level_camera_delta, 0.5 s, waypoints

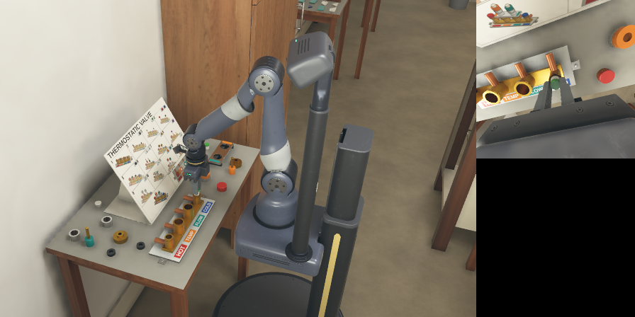R -119 1134 1358, 0 100 0, 33 0 94, 18. Base. Camera 1218, 2 59 81, 100 -3 0

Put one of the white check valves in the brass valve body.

R500512500500501500491 B500500500
